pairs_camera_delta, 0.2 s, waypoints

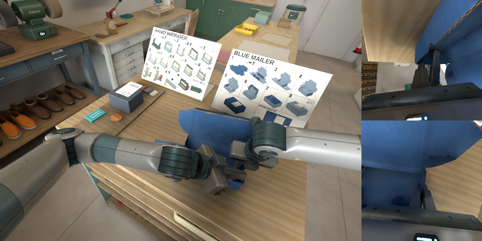R 217 167 643, 2 47 88, 97 21 -14, 8. L 194 173 555, 79 29 53, -21 -69 69, 0. Base. Camera 576, 6 -72 -69

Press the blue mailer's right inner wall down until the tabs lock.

R: position x=-4 y=+9 z=+7 rotation rx=-0.9 ry=+0.0 rz=+0.6 grip=-8 | L: position x=-2 y=+15 z=+15 rotation rx=-0.7 ry=-1.5 rz=+1.4 | base forward=+0 left=+0 turn_left=+0.0
